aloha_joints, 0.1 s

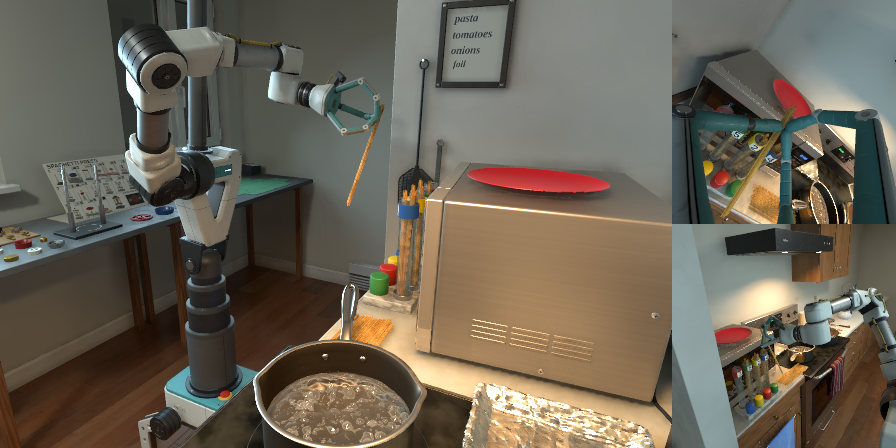R joints 150 29 -100 113 -116 79 -16, 614 -19 1333, 97 0 -24, 6 -97 23, 3, tips 0 -9 164, 5 6 167, -4 6 167. Torso joints 277. Base. Camera 949 -994 1384, -41 86 -29, 90 44 2
[2.624, 0.512, -1.748, 1.975, -2.024, 1.382, -0.279, 0.02, 0.000, -0.009, 0.164, 0.005, 0.006, 0.167, -0.004, 0.006, 0.167, 0.277, 0.000, 0.000, 0.000]

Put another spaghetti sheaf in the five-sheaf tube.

[2.593, 0.355, -1.775, 1.810, -2.199, 1.479, -0.080, 0.00, 0.000, 0.000, 0.160, -0.007, -0.004, 0.157, 0.008, -0.004, 0.157, 0.277, 0.000, 0.000, 0.000]
